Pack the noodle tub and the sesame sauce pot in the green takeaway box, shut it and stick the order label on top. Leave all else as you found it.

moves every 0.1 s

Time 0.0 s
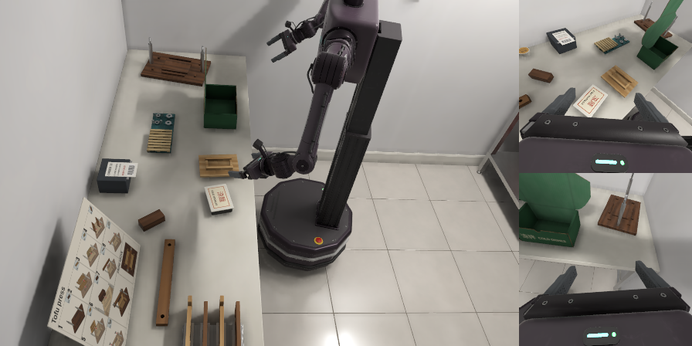C545 R541795747423563496481483597110e618686780 L512783536443560556566493575110e568673528

R501500500 L501499500
R501497500 L501496500
R501490500e500490500 L501489500e500490500
R501482501e500482500 L501482501e500482500
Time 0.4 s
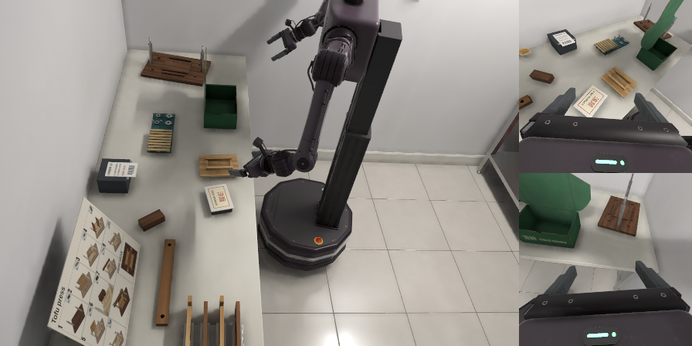C545 R541791747423563496480483597110e618683779 L512779535443560556566493575110e568671529

R502477501e500478500 L501478501e500479500
R502478500e500479500 L502478501e500479500
R501482500e500484501 L502481500e500482499
R501490500 L501489500
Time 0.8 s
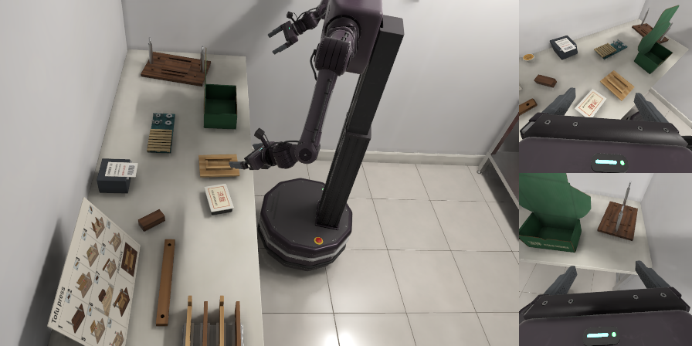C545 R541783747423563496481482597110e618674780 L512771536443560556566493575110e568662528

hold
hold
R501499501
hold
hold
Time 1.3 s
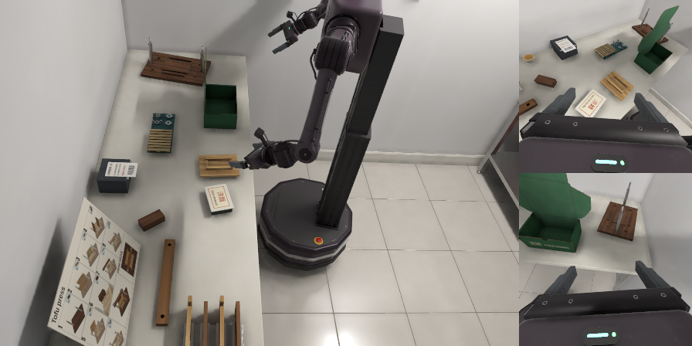C545 R541783747423563496480483597110e618673779 L512771536443560556566493575110e568661528

B500501500
B499505499
B497510497
B495515495
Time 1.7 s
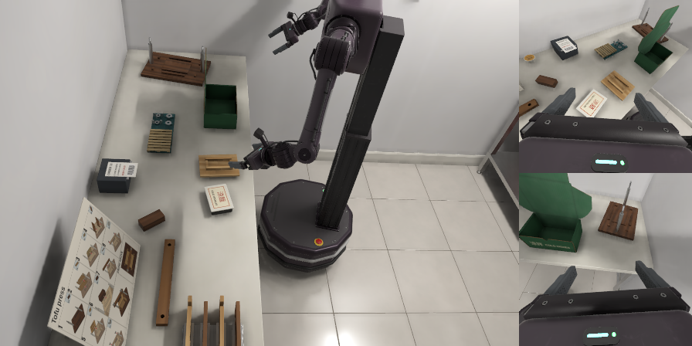C545 R542783745423563496481483597110e619673777 L511770534443560556566493575110e567661526

B494519494
B493524493
B492529492
B491533490
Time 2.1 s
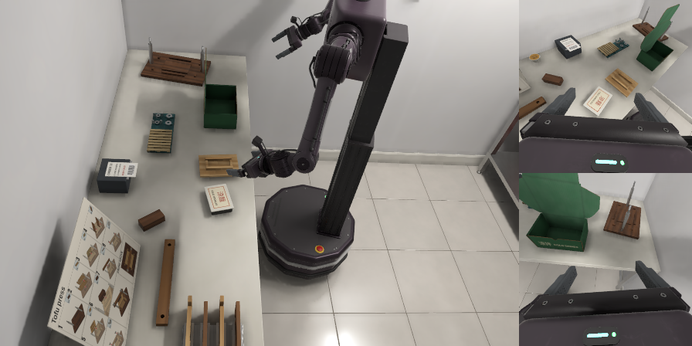C545 R546783734423563498483483597110e623673766 L510770524444560557568493573110e566661517

B490536489
B489540488
B488544487
B487547486
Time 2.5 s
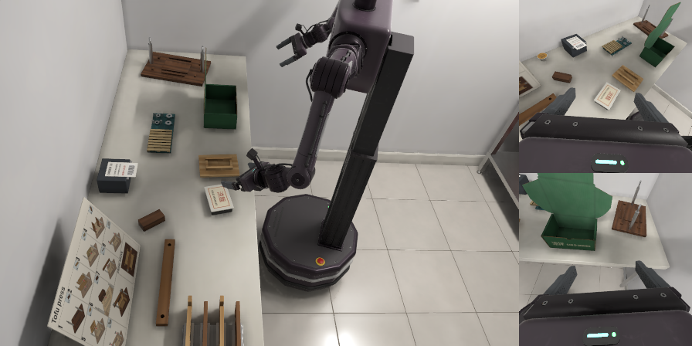C545 R551783718423563501487483598110e629673748 L507770509447560559571493570110e563661500

B486551486
B485553485
B485555483
B484557483
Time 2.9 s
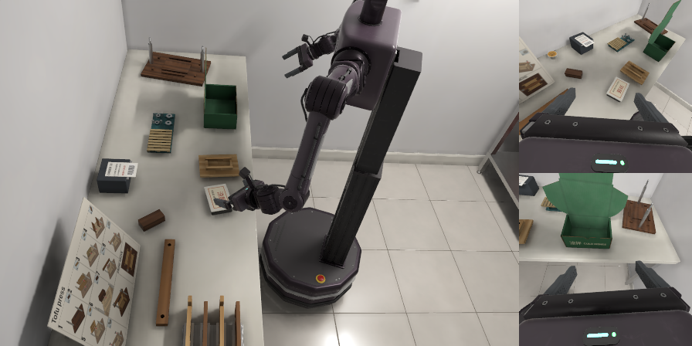C545 R557783696423563505492483598110e636673722 L503770489450560562574493567110e558661479

B484560483
B484561482
L501500499 B483561481
B483562482
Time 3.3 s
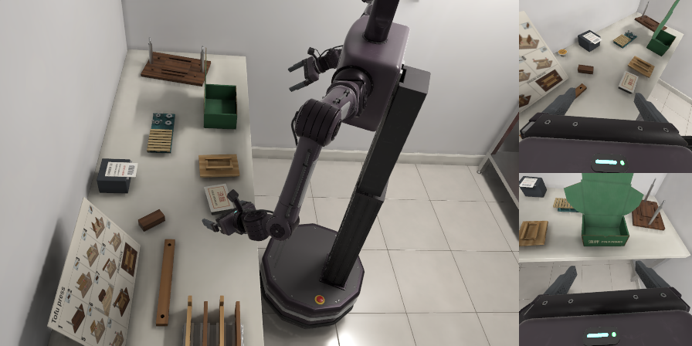C545 R562783670423563509498483598110e643673693 L496771468453560565578493562110e551661454

B483563482
B483562482
B483561482
B483561482
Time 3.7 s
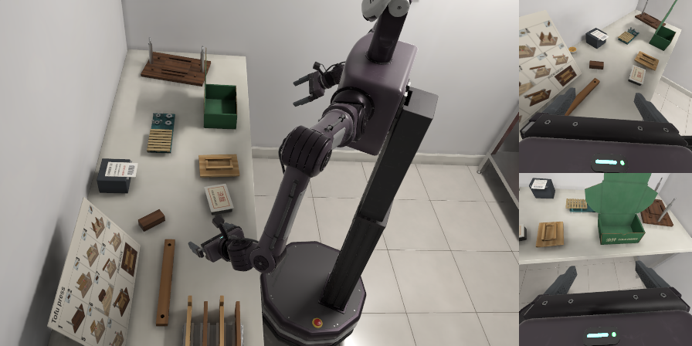C545 R565783644424563514503482598110e647673662 L489771446457560567581493558110e542661429

B483560482
B484558483
B485556484
B486553484
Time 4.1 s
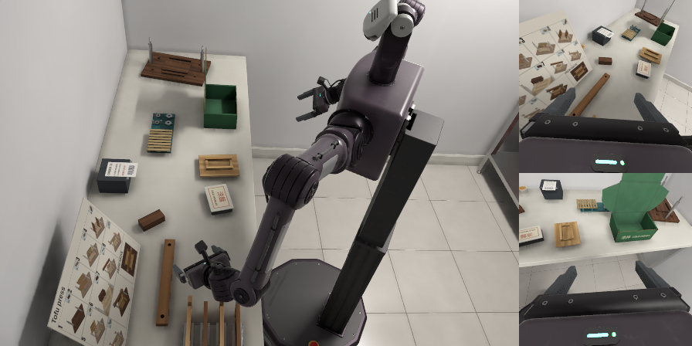C545 R568782620425563518508482598110e650673634 L480771426461560570584493554110e533661406

B486551485
B487548486
B488545487
B488541488
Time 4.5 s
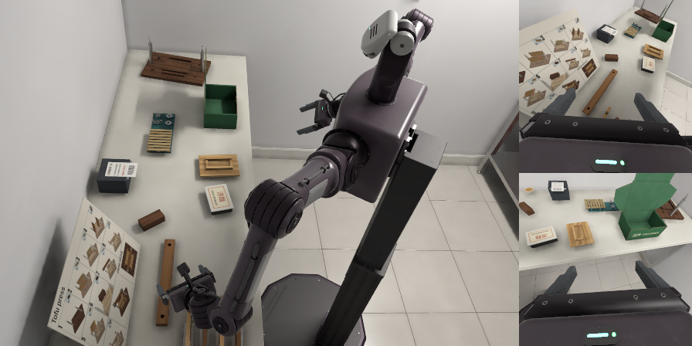C545 R568783601426563521513482598110e652673610 L473771410464560571586493550110e524661388

B489537489
B491533490
B492529491
B493525492
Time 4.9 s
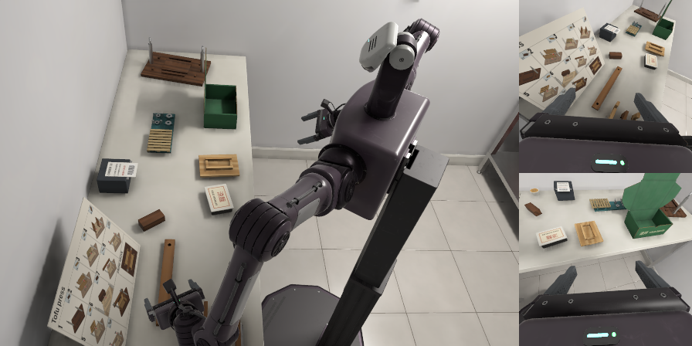C545 R568783587426563523516482597110e652673593 L467771400466560572588493547110e517661375

B494520494
B495516496
B497511497
B498506498
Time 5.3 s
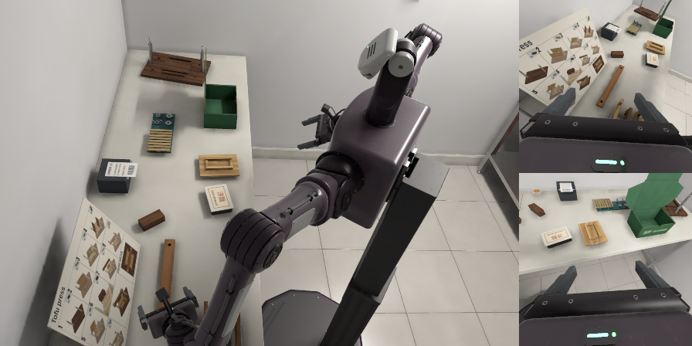C545 R568782581427563524517482597110e652673585 L465771395467560573588493546110e514661369

hold
hold
hold
hold
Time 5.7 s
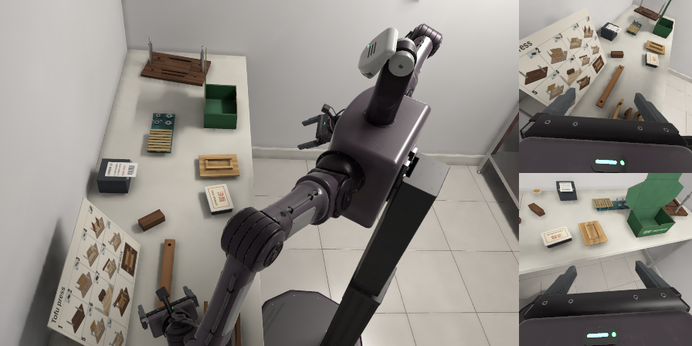C545 R569783582427563524517483597110e652673584 L465770395467560573588493546110e514661368

hold
R485505490497507498500
R469511481494513497500
R464512478493515497500
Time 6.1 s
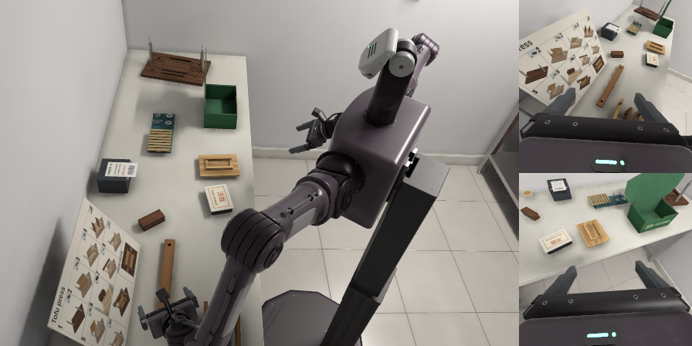C545 R560786576432567529529487595110e653682585 L465771395467560573588493546110e514661368

R465512479493516496500
R465512478493516496500
R466512478493516496500
R466512478493516496500
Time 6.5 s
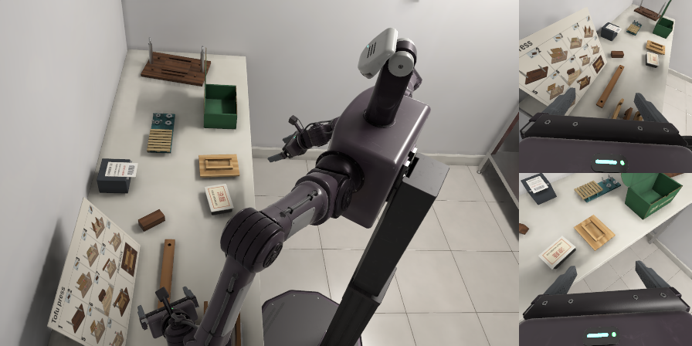C545 R544792566445575537551495586110e649710583 L465771395467560573588493546110e514661368

R466512477493515496500
R466512477492515496500
R465512477492515496500
R466513477493516496500
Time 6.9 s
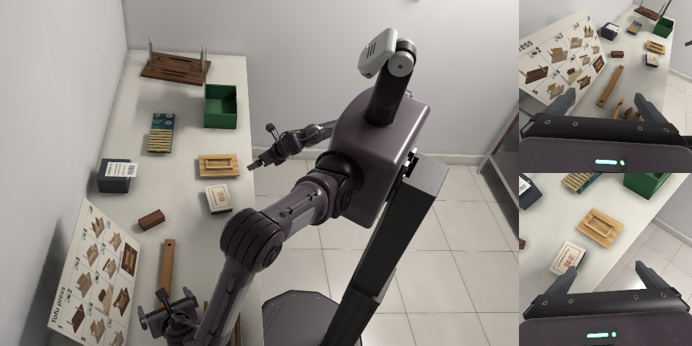C545 R528798555460582540570499572110e635739572 L465771395467560573588493546110e514661368

R466513477493516496500
R466512476493515497500
R466512476493515497500
R466512477493515496500
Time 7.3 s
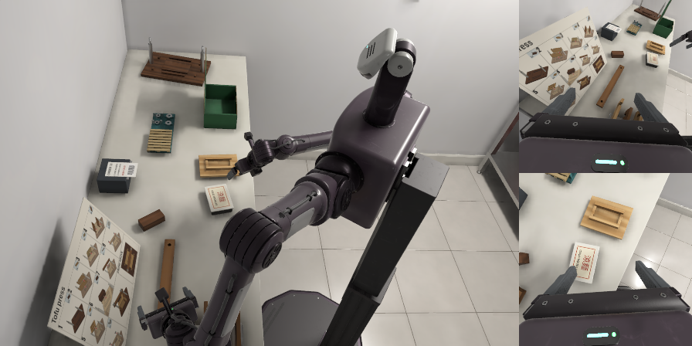C545 R512804544475589539585501553110e614753556 L465771395467560573588493546110e514661368

R467513478493515497500
R471515481494513498500
R475519486495511498500
R479524492495509498500
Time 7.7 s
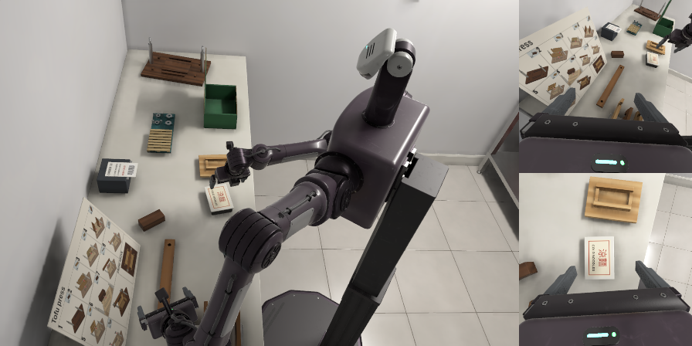C545 R499812536487593535594500535110e596756543 L465771395467560573588493546110e514661368

R484529497496506499500
R489534503498504500500
R494535508
R498522506
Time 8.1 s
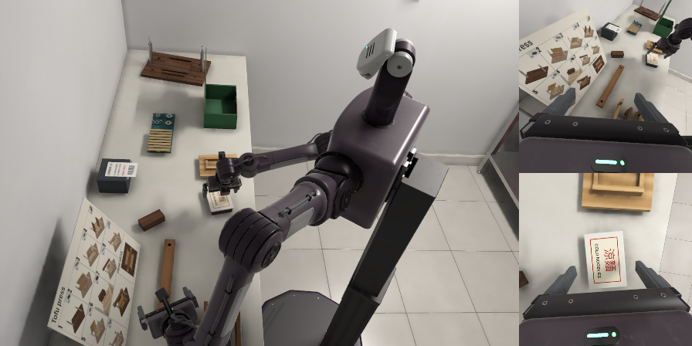C545 R494827537491594533595499530110e587755537 L465771395467560573588493546110e514661369

hold
hold
R502499501500500500500
hold
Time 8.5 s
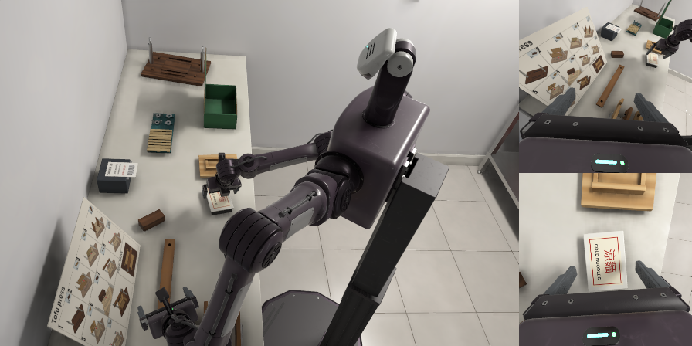C545 R494827538490594533595499530110e587755537 L465771395467560573588493546110e514661369

hold
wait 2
R502499501
R503499501
hold
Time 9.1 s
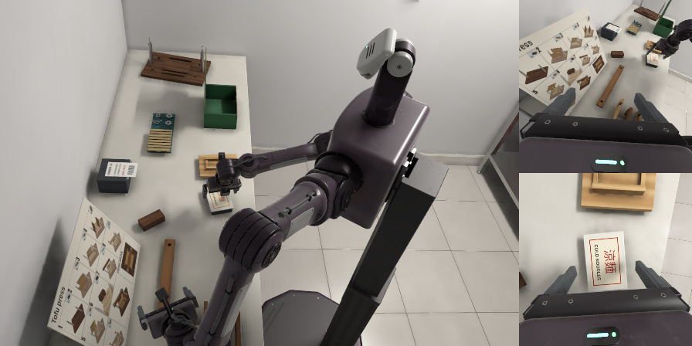C545 R494827538490594533595500530110e587755537 L465771395467560573588493546110e514661368

hold
hold
R501507503
R500514505
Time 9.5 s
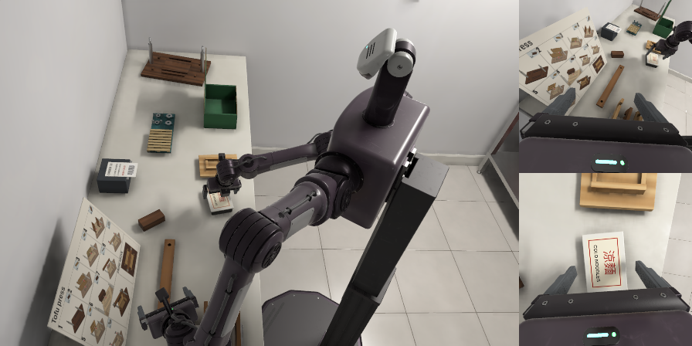C545 R494829539490594533595499530110e587755537 L465771395467560573588493546110e514661368

R500516506
R500515506
R500513505e493499493
R500511504500500501473
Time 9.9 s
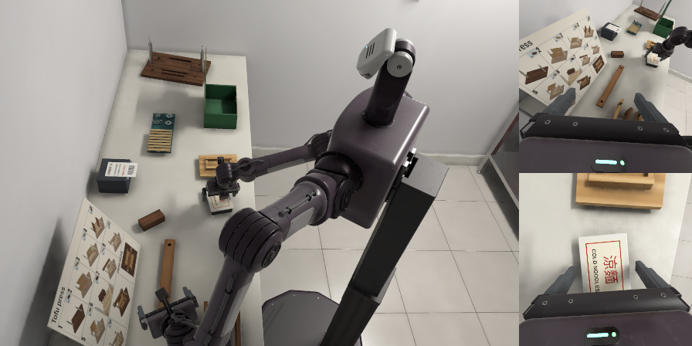C545 R493836541490594533595499530110e584754535 L465771395467560573588493546110e514661369

R501507502
R501502501500500500500
hold
hold
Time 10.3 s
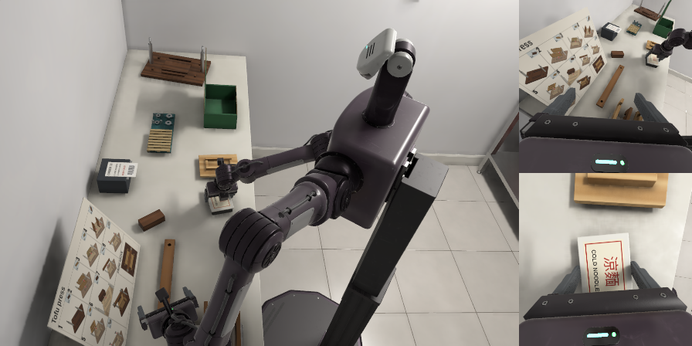C545 R493837541490594533595500530090e583754535 L465771395467560573588493546110e514661369

hold
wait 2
R502487500
R502473498
R503462495
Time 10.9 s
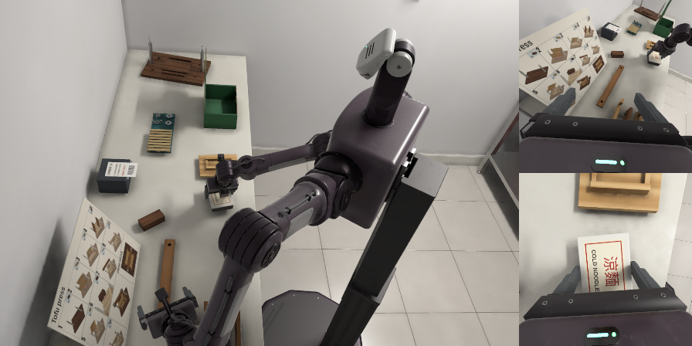C545 R494830541490594533595500530090e586755536 L465771395467560573588493546110e514661369

R505455491
R506451491500499500500
R508453493500497500500
R512459502500494500500
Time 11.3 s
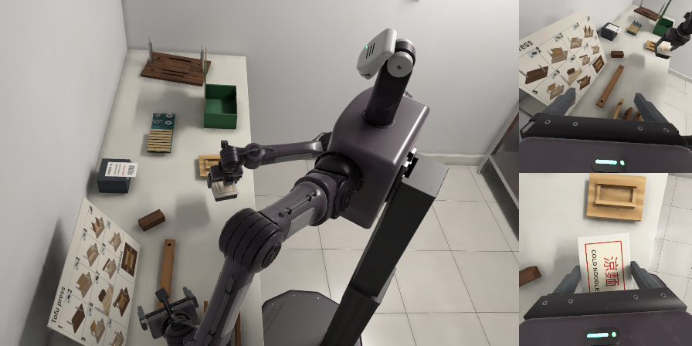C545 R496809537488594532594500533090e591756539 L465771395467560573588493546110e514661368

R516465512500491500500
R521473523500488500500
R524478531500485500500
R526480535500483500500
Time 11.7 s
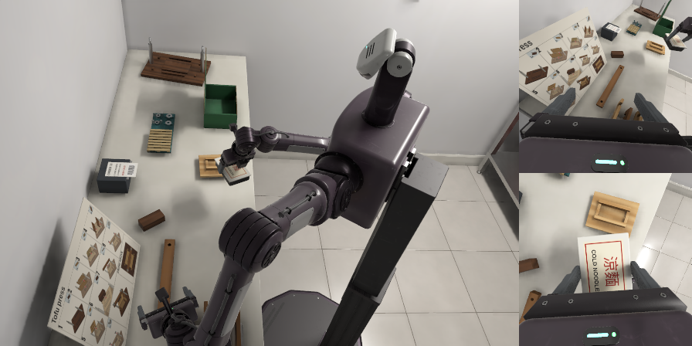C545 R505798549482594529585500552090e603759541 L465771395467560573588493546110e514661369

R526481535500482500500
R527482535500482500500
R525483533501484500500
R516490520501491500500
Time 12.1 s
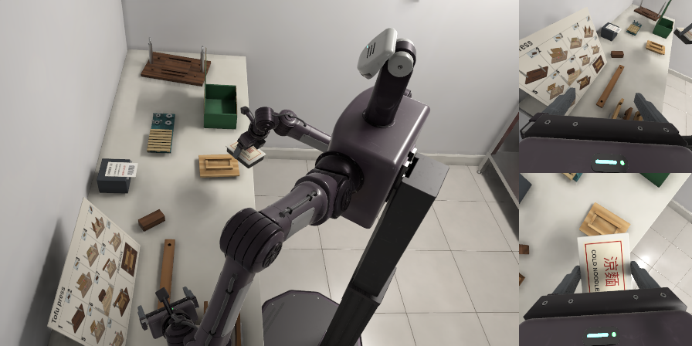C545 R515791564475594524569500572090e613762532 L465771395467560573588493546110e514661368

R506496507
hold
R501499500500500500500
hold
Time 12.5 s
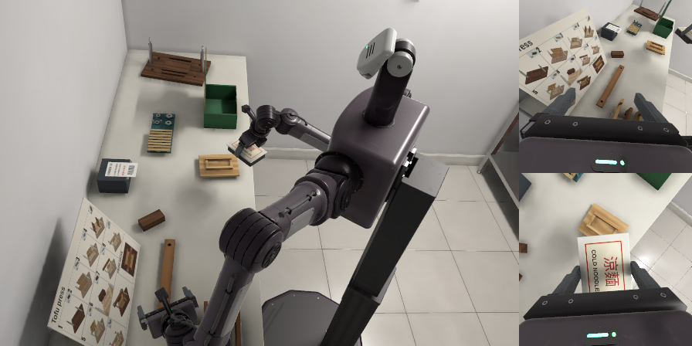C545 R516791564475594524569500573090e614762531 L464771395467560573588493546110e514661368

R502499500500500500500
B505496497
B514490493
R500500503 B523484489
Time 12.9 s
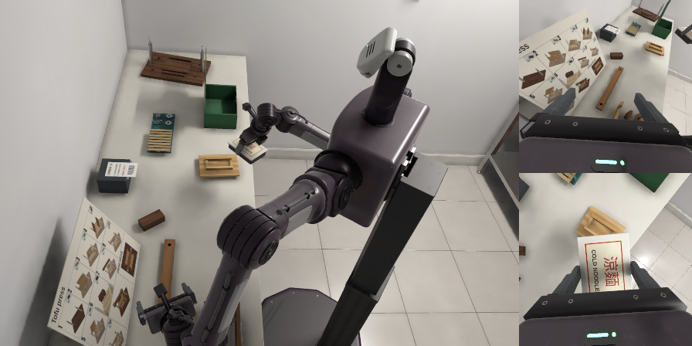C545 R516790569475594525570499572090e613762534 L462771400468560573589493545110e512661372

B531478485
B539473480
B544469478
B547467477
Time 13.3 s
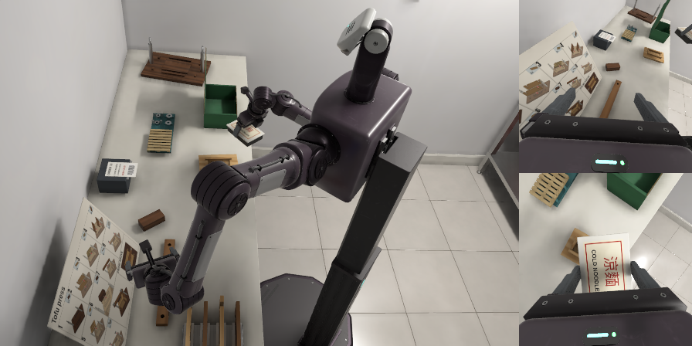C545 R513791596477594525574500567090e609762552 L449771431472560575592493539110e499661396

B548466476
B547466476
B544468477
B540472479
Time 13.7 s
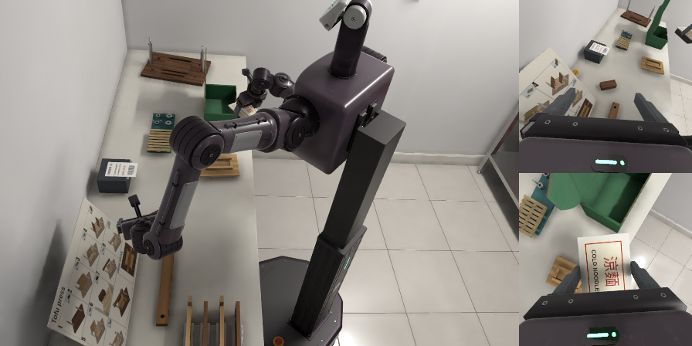C545 R514791625479594527579500562090e606762575 L438771465478560577594493532110e484661428

B534476483
B527481487
B518488491
B508495495
